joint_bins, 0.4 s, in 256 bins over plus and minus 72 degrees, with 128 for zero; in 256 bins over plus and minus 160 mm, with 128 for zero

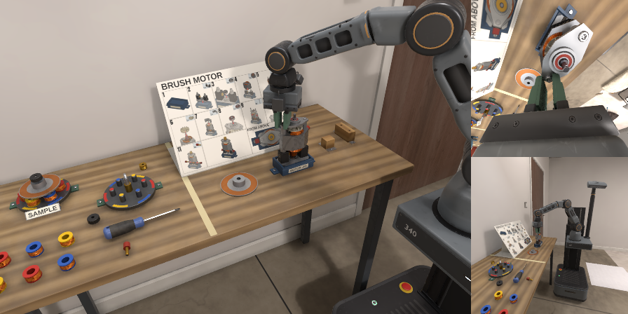R joints 54 27 86 0 68 -99, 347 -403 174, -1 1 -100, -70 71 2, 14. Torso joints 433. Base. Camera 777 345 634, -29 -78 -56, -92 39 -6

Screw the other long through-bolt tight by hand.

128 128 128 128 128 123 0 128 128 128 128
